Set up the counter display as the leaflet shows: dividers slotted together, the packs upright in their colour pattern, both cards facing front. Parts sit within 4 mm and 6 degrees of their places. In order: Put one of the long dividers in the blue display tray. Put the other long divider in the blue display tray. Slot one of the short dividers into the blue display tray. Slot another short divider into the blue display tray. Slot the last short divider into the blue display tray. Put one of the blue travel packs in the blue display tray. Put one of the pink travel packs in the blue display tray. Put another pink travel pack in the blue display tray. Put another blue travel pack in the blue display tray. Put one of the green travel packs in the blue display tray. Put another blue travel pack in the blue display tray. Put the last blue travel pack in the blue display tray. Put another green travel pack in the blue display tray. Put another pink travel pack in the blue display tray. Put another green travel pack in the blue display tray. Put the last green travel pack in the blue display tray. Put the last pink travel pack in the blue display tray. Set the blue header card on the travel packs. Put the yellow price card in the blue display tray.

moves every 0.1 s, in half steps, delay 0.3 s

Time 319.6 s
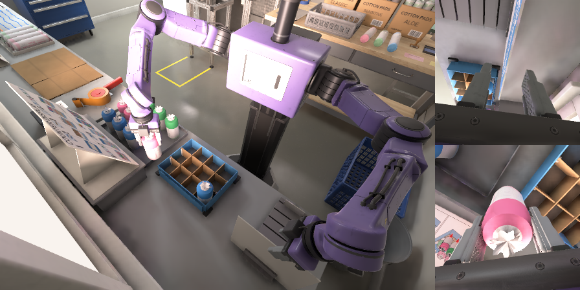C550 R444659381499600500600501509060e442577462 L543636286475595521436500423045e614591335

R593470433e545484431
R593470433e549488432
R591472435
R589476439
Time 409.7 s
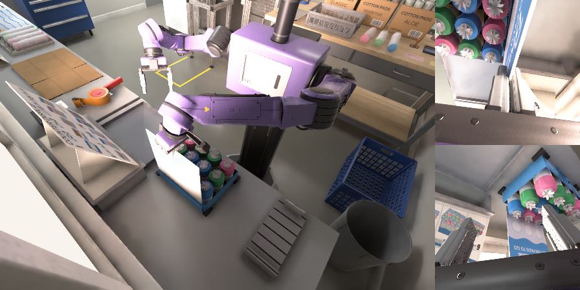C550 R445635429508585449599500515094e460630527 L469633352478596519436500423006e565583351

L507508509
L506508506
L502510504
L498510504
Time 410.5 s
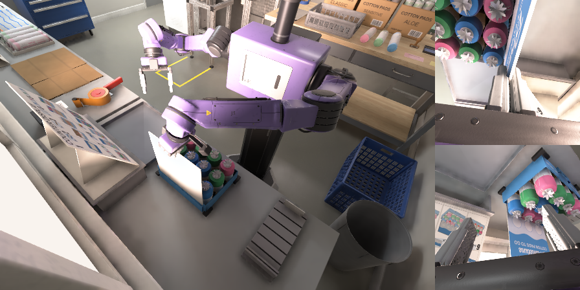C550 R445635429508585449599500515094e460630527 L470637353478596518436500423006e566584350

L502508498
L505508492504500504500
L505506490
L505506490502500502500
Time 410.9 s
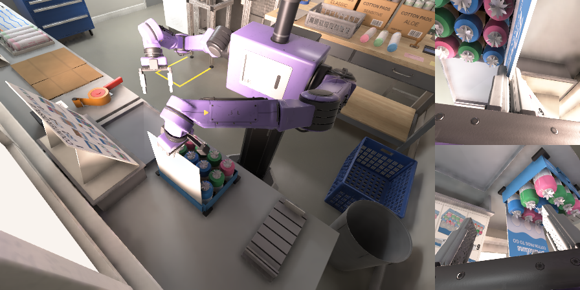C550 R445635429508585449599500515094e460630527 L469638354478596518436500423006e565584351

L505508492
L504510494500500502500
hold
hold
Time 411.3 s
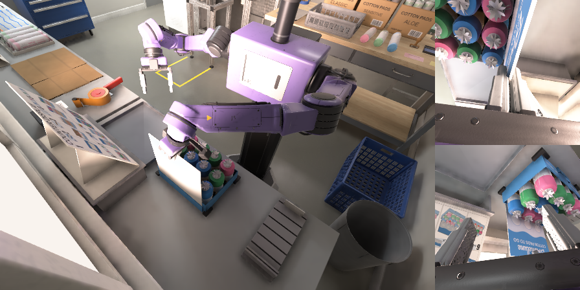C550 R445635429508585449599500515094e460630527 L470640353476595520436500423006e566585349

L502500498
hold
hold
hold
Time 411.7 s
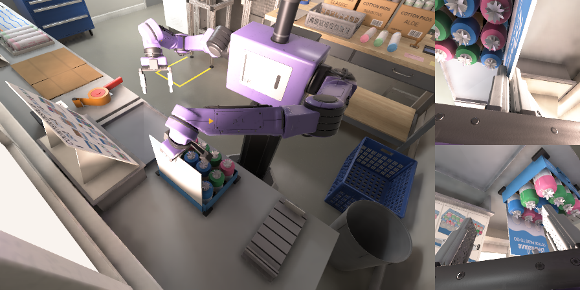C550 R445635429508585449599500515094e460630527 L470641352475595520436499423006e568586348

hold
L502500498
hold
L502500498
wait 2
L502514498
L502526498
L500534500
L500532500500500500500
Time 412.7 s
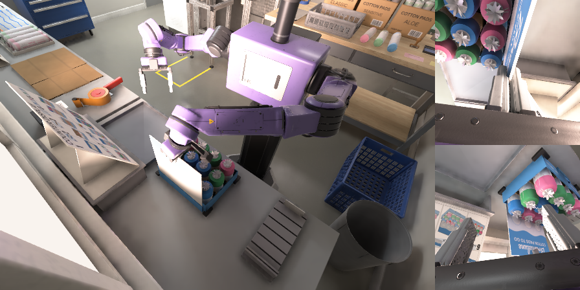C550 R445635429508585449599500515094e460630527 L470641352475595520436499423006e568586348

L500526500
L500518500
hold
L502504500502500500518
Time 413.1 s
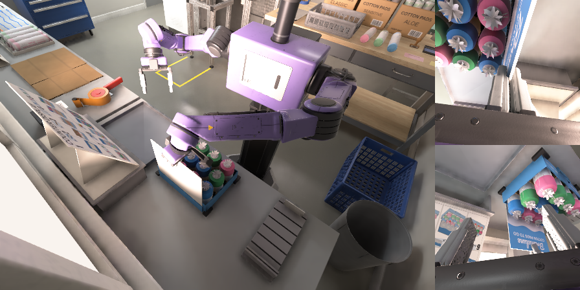C550 R445635429508585449599500515094e460630527 L470647351475595520436500423006e568588347

hold
L500500500
hold
L500494502
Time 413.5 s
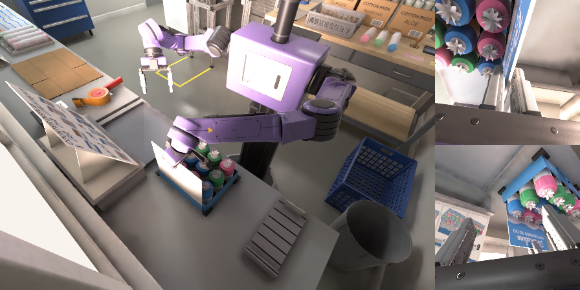C550 R445635429508585449599500515094e460630527 L470649351475595521436500423024e567589347

L500470500e504494500
L504440500
L514418499500496500500
L532416496498490500500
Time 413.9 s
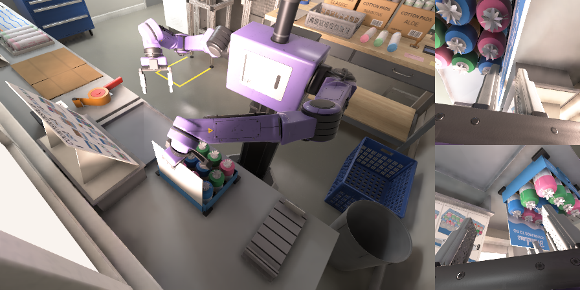C550 R445635429508585449599500515094e460630527 L470648352475594521436500423024e567589347

L561444495500478500500
L589478491500468500500e601464466
L611504490502460500500e619472463
L619514489502460500500e625476471
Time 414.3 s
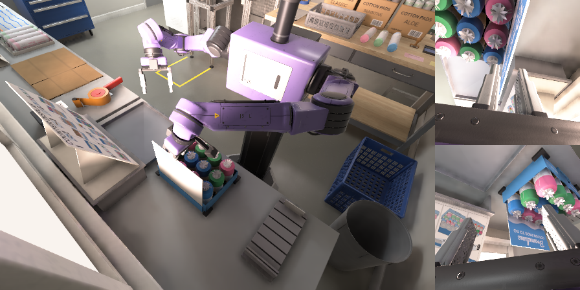C550 R445635429508585449599500515094e460630527 L473636351474595520438500422024e571583347

L619522489502462498500e624482481
L615528489500464498540e615490491
L603532490500462498540e605498496
L593536487502462498540
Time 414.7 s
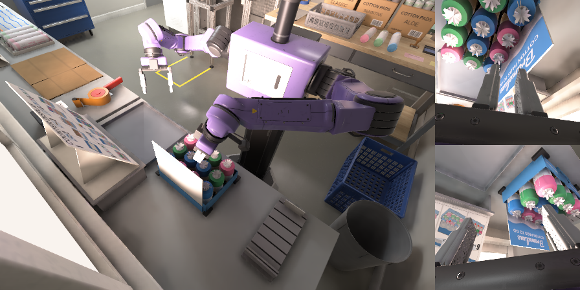C550 R445635429508585449599500515094e460630527 L494634349469594513461499408024e592576341

L587542485502460498530
L589550485500460498500
L593556485500458498500
L598560483500458498500e587534513
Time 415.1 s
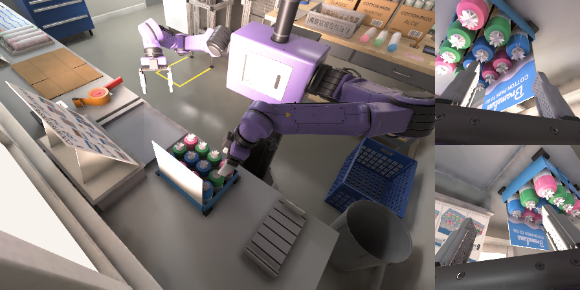C550 R445635429508585448599500515094e460630528 L513640347467594505484500401091e612576340

L600562482500458498500
L600562482500458498500
L600562482500458498500
L602562484500458498500
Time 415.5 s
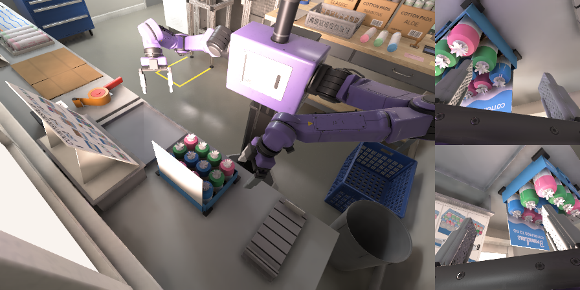C550 R445635429508585448599500515094e460630527 L531651344467594496512500401094e628579342

L602562482500458498500
L602562482500458498500
L602564482500458498500
L602564482500458498500e579606588
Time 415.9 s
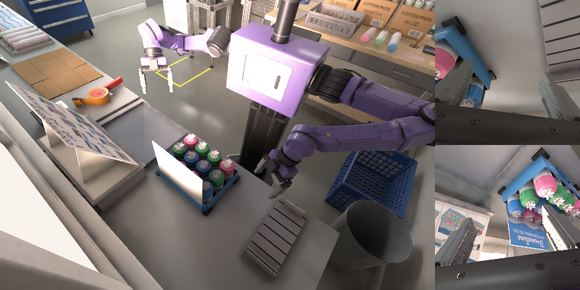C550 R445635429508585449599500515094e460630527 L547661341469594488535500406094e646589347

L602564482500458498500e572596602
L600560484500460498500
L583550486498466498500
L561536491498476498500
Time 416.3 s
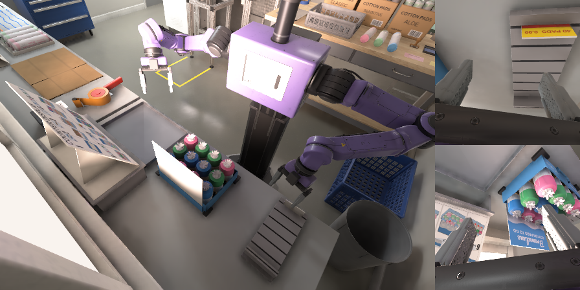C550 R445635429508585449599500515094e460630527 L566672337473594481559501419094e663608361

L535520493
L516510495500494498500
L504502498500498498500
hold
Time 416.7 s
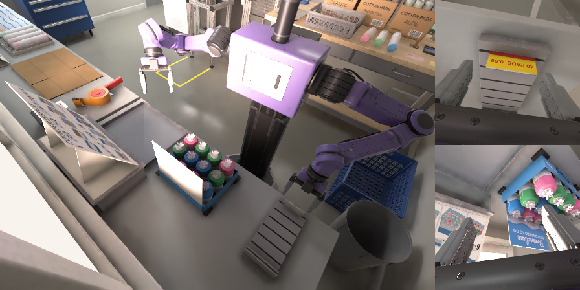C550 R445635429508585448599500515094e460630527 L582682335478594475576501435094e671620378

L500500500
L500514500
L500540498
L500554498
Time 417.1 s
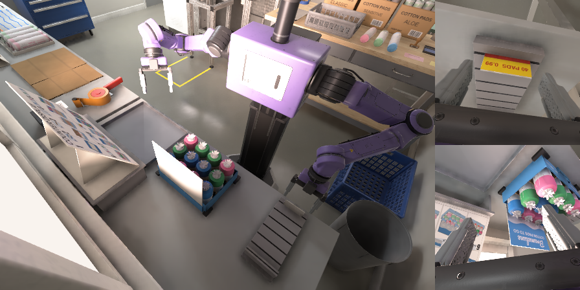C550 R445635429508585449599500515094e460630527 L583683334479595475577500436094e672621380

L500550500
L500532500
L500516502
hold
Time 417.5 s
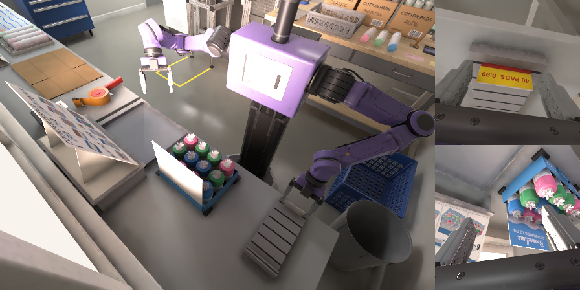C550 R445635429508585449599500515094e460630527 L583690334479595475577500436094e671620377

hold
L502500500500500500478
hold
hold
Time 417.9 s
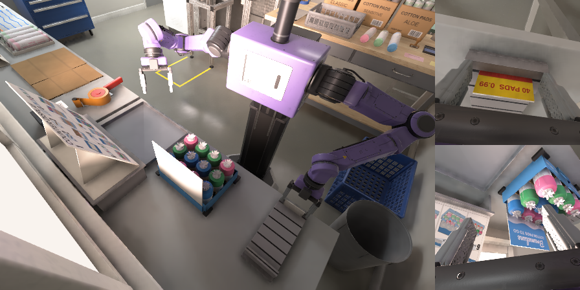C550 R445635429508585449599500515094e460630527 L583693334479595475577500436094e671619376

hold
L500480500500500500492
L498446500
L487426509504500496500
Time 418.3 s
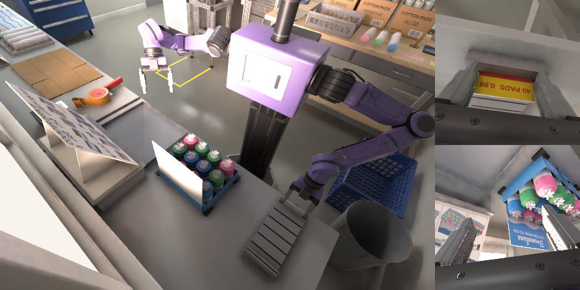C550 R445635429508585449599500515094e460630527 L583693334479594475577500436079e671620376

L468434528513500491500
L444458546521502484500
L429482559526502478500
L420496570526500476500
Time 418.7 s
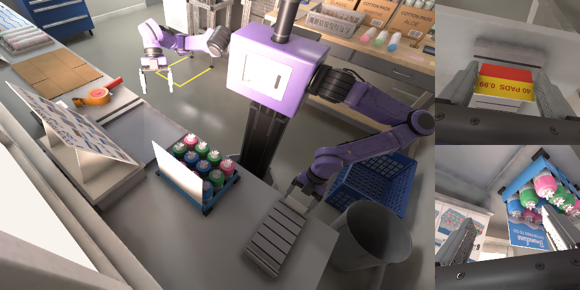C550 R445635429508585448599500515094e460630527 L582684335480595476577500436079e672620378

L414500576521500482500
L410500581513500489500e345410408
L408498581506500496500e350440436
L407500583e353458455
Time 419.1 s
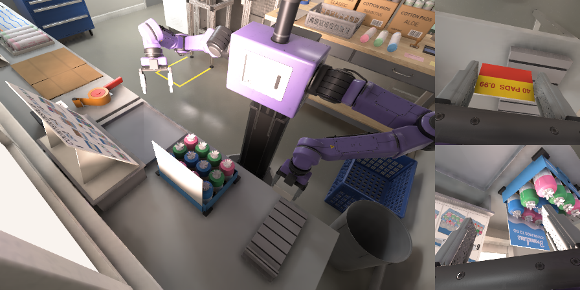C550 R445635429508585449599500515094e460630527 L569680346493599491577499436079e656601353

L408500581e356468469
L408502581500500504500e357478483
L406504581497500510500e364486496
L404506579491500515500e365492508
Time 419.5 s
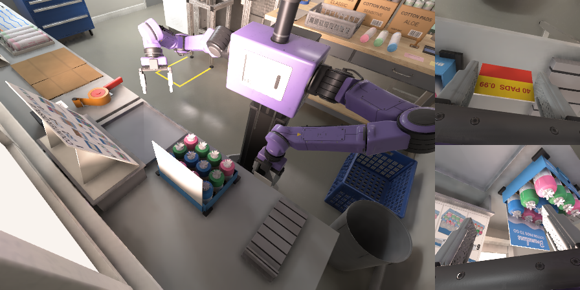C550 R445635429508585449599500515094e460630527 L552680361497600494577499436079e626587339

L404506579486500521500e366496520
L404506577482500525500e365500532
L404508579482500525500e368506542
L406508575482500525500e376510551
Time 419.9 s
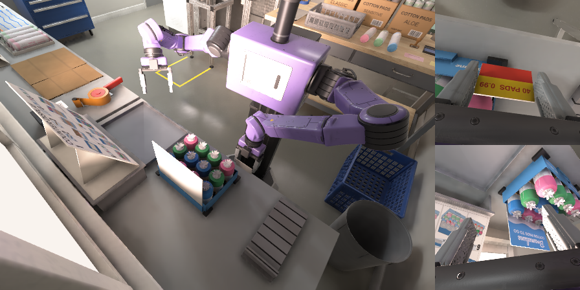C550 R445635429508585449599500515094e460630527 L534681376492599490577500436079e600583337

L412508570482500525500e387512558
L426510552484500523500e412512551
L444516528e443518536
L463516505495502508500e473518516
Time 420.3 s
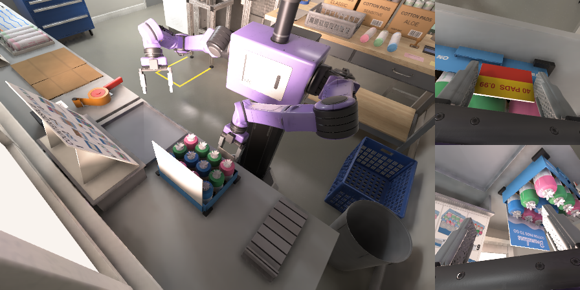C550 R445635429508585449599500515094e460630527 L517682390477595478577504436079e575584345

L482510497
L494504498
hold
hold
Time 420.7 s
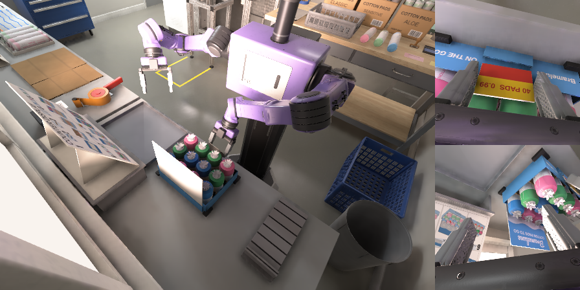C550 R445635429508585449599500515094e460630527 L507685395470591473576506436079e562587352

hold
hold
L500500500
hold
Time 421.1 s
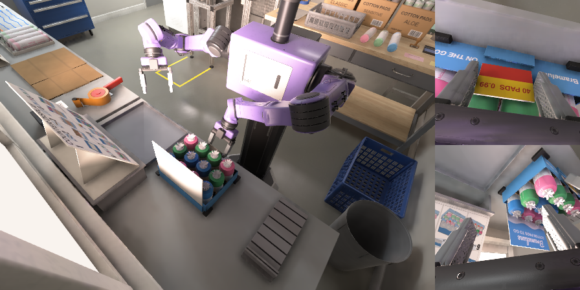C550 R445635429508585449599500515094e460630527 L506685395469591473576506435079e562587352

hold
L498502500
L496506500
L496510498
L496512496
L498512496
L500512498
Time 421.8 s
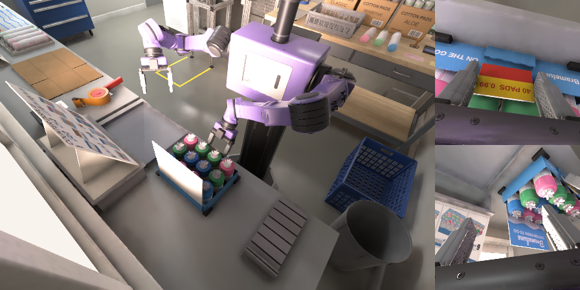C550 R445635429508585449599500515094e460630528 L506686395469591473576506435079e561588352

L502510496
L504508494
L504506494498500500500
L502506496496500498500
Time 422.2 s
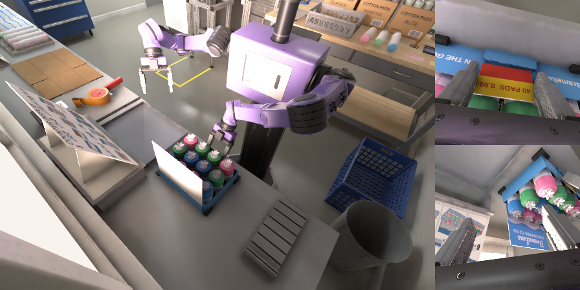C550 R445635429508585449599500515094e460630527 L505688394469591473576506435079e561589352

L498506500494500494500
L496508502495500492500
L496508504497500492500
L498508502
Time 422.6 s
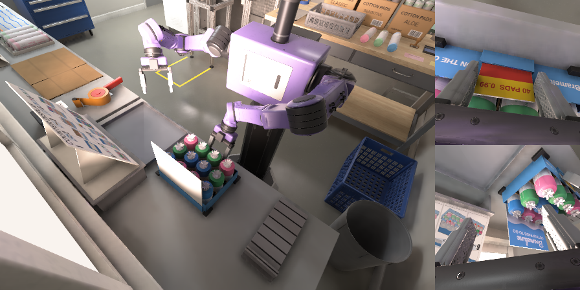C550 R445635429508585449599500515094e460630528 L506689394470591472576506435079e561590352

L500506500500500498500
hold
L500500500
hold
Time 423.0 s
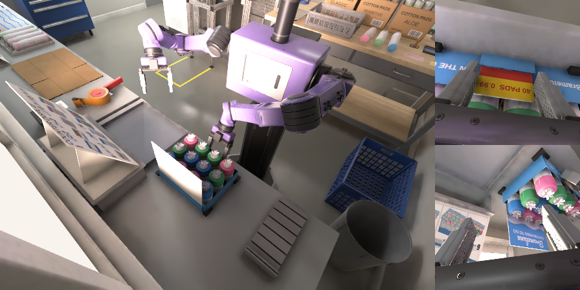C550 R445635429508585449599500515094e460630527 L506691394475592470577500436079e558590355

hold
L500506500504500498500
L500512500506500496500
L500516500506500496500
L500514500504500496500
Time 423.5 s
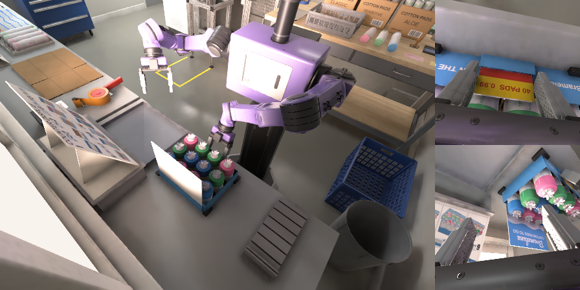C550 R445635429508585449599500515094e460630527 L506691394475592470577500436079e558590355

hold
L500502500502500498510
hold
L500500500500500500500
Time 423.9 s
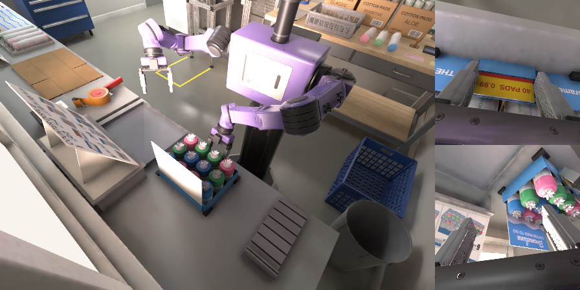C550 R445635429508585449599500515094e460630527 L505693394477594473577500436079e558592354

hold
L502498502
L511480513e504490498
L522458524500500500505e508474499
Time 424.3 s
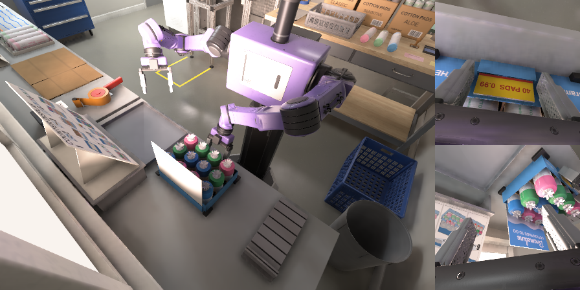C550 R445635429508585449599500515094e460630527 L505694394478594474577500436089e558593354

L528430526e514452501
L526410522e522436502
L521396514e532430498
L515392507e540430497
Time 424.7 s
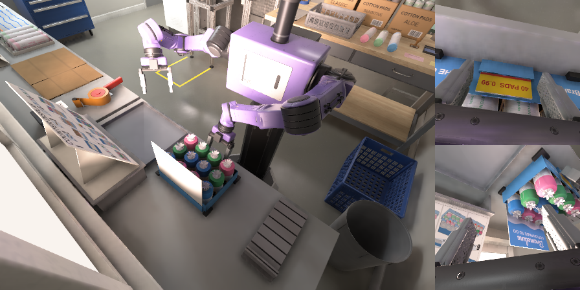C550 R445635429508585449599500515094e460630527 L507692395478594474577500436091e559591354

L512392501e546434498
L512398501e546440500
L510418501e538454501
L508442501e526468502
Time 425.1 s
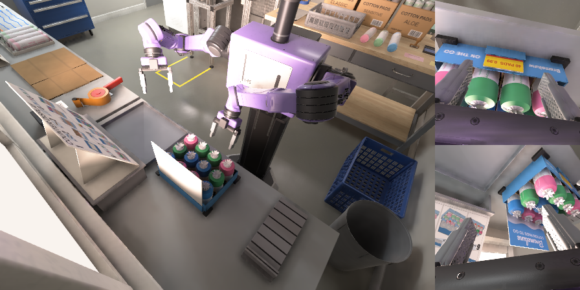C550 R445635429508585448599500515094e460630528 L511672399477594474577501436094e564578353

L504470500e514484501
hold
L500498500
hold
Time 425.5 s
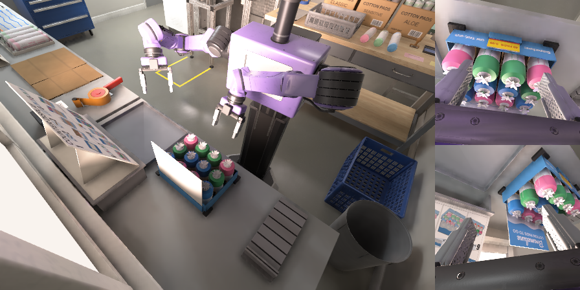C550 R445635429508585448599500515094e460630527 L513657399477594474577501436094e572569353

hold
hold
hold
hold
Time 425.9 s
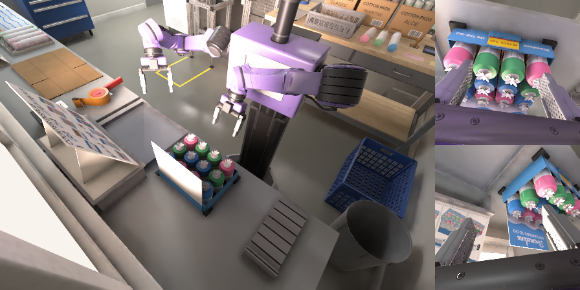C550 R445635429508585449599500515094e460630527 L514654399478594474577500436094e573568353

hold
hold
hold
hold
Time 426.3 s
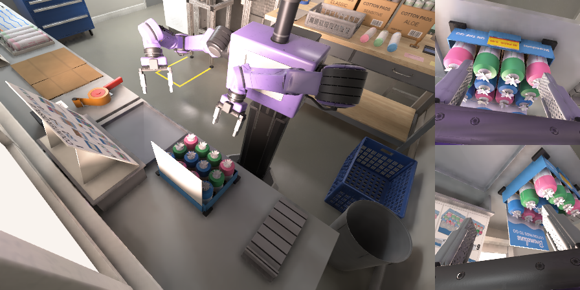C550 R445635429508585449599500515094e460630527 L514654399478594474577500436094e573568353

hold
hold
hold
hold
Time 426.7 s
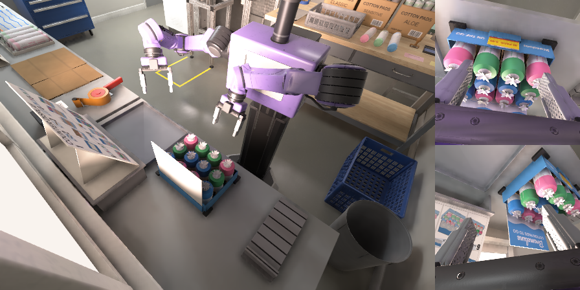C550 R445635429508585449599500515094e460630527 L514654399478594474577500436094e573568353

done
